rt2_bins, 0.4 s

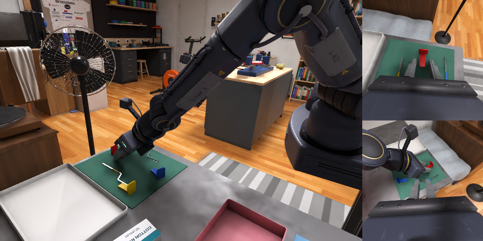R 489 365 125, 38 68 -63, 87 -49 0, 16. L 570 474 19, 68 -1 -73, -1 -100 0, 32. Camera 155 846 356, 47 -79 -39, -85 -52 4

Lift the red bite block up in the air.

0 128 128 128 128 128 128 219 128 128 128 129 127 128 254
